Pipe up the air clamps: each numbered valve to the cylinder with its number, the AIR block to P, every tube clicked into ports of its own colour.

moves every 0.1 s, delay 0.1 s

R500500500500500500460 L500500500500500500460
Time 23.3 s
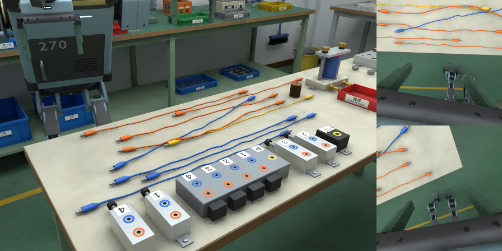C529 R415562455500600500408500460110e339519461 L502551511500600500409500459110e510501587

R504501505502501498460 L503500502500501499460
R510502512505501496460 L507500505501502499460
R518502521509503492460 L512500509501503498460
R526500530513506488460 L517499513500503497460
R532495536517509485462 L521499518500503498464
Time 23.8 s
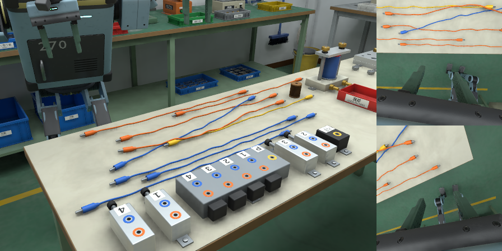C529 R421563462509599510407512464053e340521460 L506551514503600501408503462051e511502589

R536490540521511483500e502513496 L524499522501502499500
R536485538522512484500 L525501524501501499500
R534480535523514485500 L524502525
R533476531524515486500 L522504525500501500500
R531474526525515487500 L521507525500501501500
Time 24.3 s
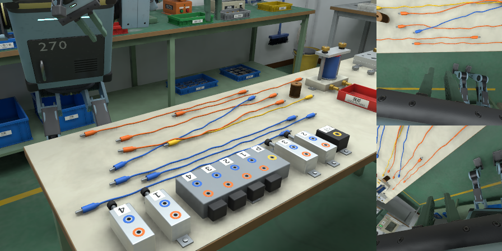C529 R440555482542582540411546498022e342528458 L519551527504600501407505465022e515510600

R529472521525516489500 L520510525500501502500
R527470516525516491500 L518512525500501503500
R526469511525516491500e502505499 L515516525499502504500
R525470506524517492500e500504499 L512520523499503505500
R523470500524517494500e499505499 L509525520499505507500
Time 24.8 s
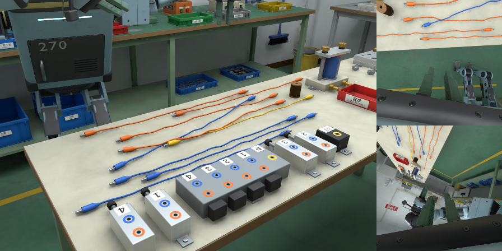C529 R455539491569548554428551547022e344534457 L528558541498600500405498467022e520527612

R521471496525517495500e500501500 L505528516499507508500
R519473491525518495500 L500531509499509508500
R517475487525518496500 L495531503498510508500
R515477483525517497500 L491528497498511507500
R514481479525517498500 L489526493498512506500
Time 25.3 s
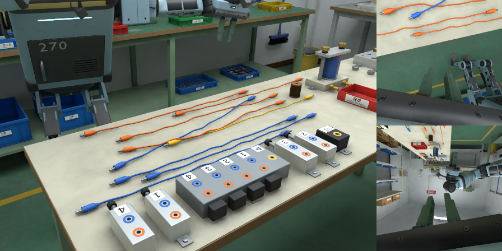C529 R466524487589518543454523586022e343533457 L529574546483598498403483483022e522552615

R512485476525518498500 L487522489498513505500
R510488475525518499500 L485520486499514505500
R508492473524518500500 L484516484499514504500
R506496471524519501500 L483513483498513503500
R503500469525519501500 L483511482498514502500
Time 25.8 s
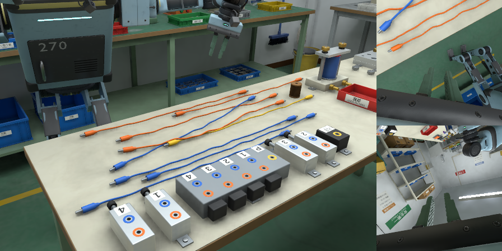C529 R472518473599503515486479597022e341521460 L521585539474597501404474509022e522545614

R501504468524519501500 L483509481499514501500
R498509467524519502500 L482506480499514500500
R496512468524520503500 L482504480499514500500
R493516469523520504500e508472522 L483502481499514499500
R490520471523520504500e507479517 L484501482500514498500
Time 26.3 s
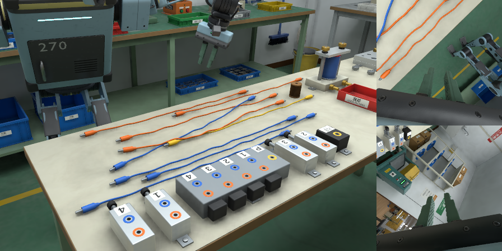C529 R471521456598507481520438576022e342501472 L512589528474596507410473535022e522526602

R487525473523521505500e507484514 L484499483500514497500
R484528475522521506500e507488513 L484498484500514496500
R481530479522521506500e506489513 L485497485500514496500
R478531482522521506500e505492510 L486496485500513495500
R475532485521521507500e503496505 L487495486501513494500
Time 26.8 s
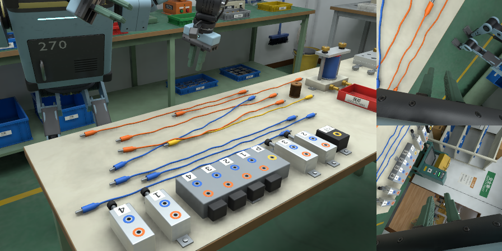C529 R463536442582531452549418531022e345493479 L503588519484598514421479557022e519516587

R472535489521522509500e500503497 L488494487501513494500
R469535494520522510500e496511488 L490493488501512494500
R466536498519522510500e494517482 L491493489501512493500
R462534501518522511500e493521480 L492492490502512492500
R460532505518522512500e494523480 L493490491502511491500e489490483
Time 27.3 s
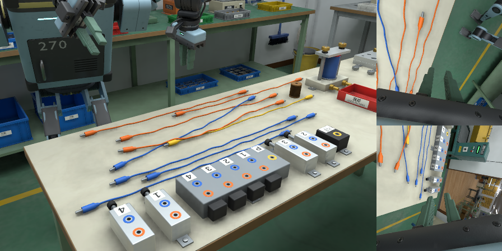C529 R446555438551563441564427477022e344497476 L497585512500598518435486575022e513508575

R457530510517522514500e495524481 L494490492502510490500e493495485
R455526514516522515500e497524483 L495489493502510490500e495498486
R453523517515522516500e498524485 L497489493502510490500e495499487
R452518520513521518500e500517490 L498488494502509489500e495499488
R450513524512521520500 L499487495503508488500e495499488
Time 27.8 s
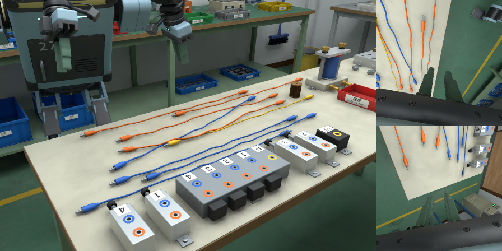C529 R421569445507588452561459432022e341509466 L494579508523595520449494586022e509505566

R449507526512520521500 L501485496503508488500e495499488
R453501526510518521500 L502486497503507489500e496501489
R459496524508515520500e504490507 L503487497502505490500e496499492
R468494519506512516500e503490507 L503489498502504492500
R478493513503508512500 L502492499501503494500
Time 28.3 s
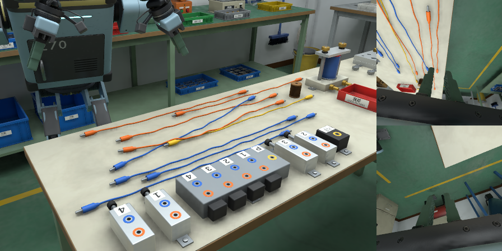C529 R396571458461588474545494411022e342508466 L495571506544587521459499591022e507504560

R487496507502505507500 L501495500501501496500
R495498502
L500500500500500500500
hold
hold
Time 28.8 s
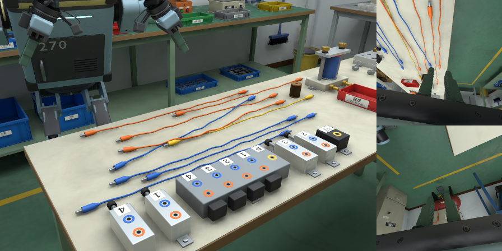C529 R391569461452585479539500408022e342507467 L495569506549585521461500592022e505503559

L501500500
L502499500
L503498502500499500500
L504497504499497500500
L506496505498496500500
L509495507498496499500e501495510
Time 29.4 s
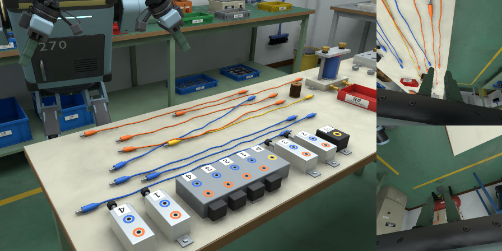C529 R391569461452585479539500408022e342507467 L497569507548585521459501591022e506503561

L510494508498495499500e500494512
L511492510498494500500e501495514
L513492512498493500500e503496517
L514491513497492500500e503496519
L514492515497491500500e503496521
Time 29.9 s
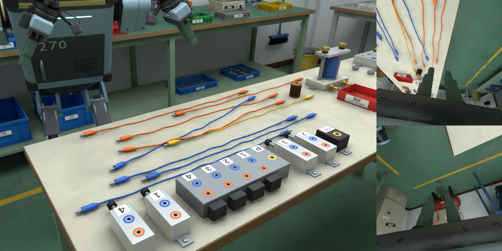C529 R391569461452585479539500408022e342507467 L502565512547586523450505586022e507500568

L514491516496491501500e503497523
L514491518496490501500e504498525
L515492520496490502500e504500526
L514493520495489502500e503500528
L513494521495488503500e503502529
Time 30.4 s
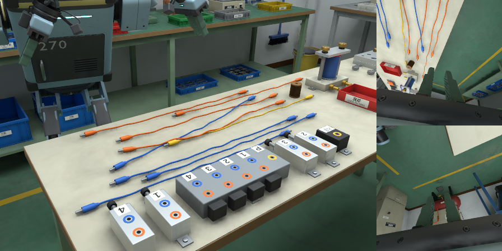C529 R391569461452585479539500408022e342507467 L510560521540588524435510575022e508499581

L512495522495488504500e503504530
L511497523494489504500e503506531
L510499523494489505500e504509531
L508500522494488506500e504512530
L505502520494488507500e504514529
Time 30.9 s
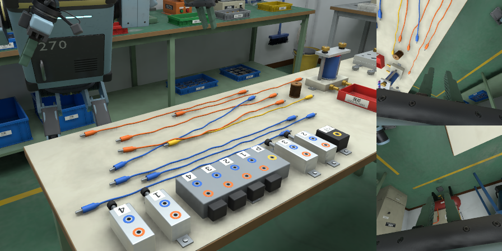C529 R391569461452585479539500408022e342507467 L517558534528594521419511558022e510502598

L503505519494489508500e504516528
R500500500 L501507517493490509500e504519527
L499508515493491509500e505522525
L496509512493491510500e505524522
L493510509494492511500e505525520
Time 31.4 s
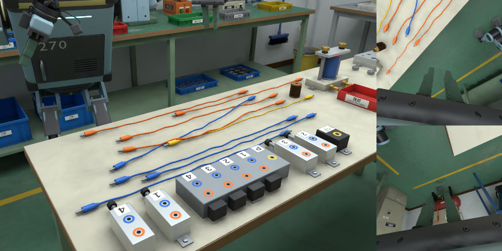C529 R391569461452585479539500408022e342507467 L518561544510599512408504539022e513512614

L491511506494494511500e506528516
L489511502494495512500
L487512499494496512500
L486511496494498511500e507530504
L484510493495500511500e509533500
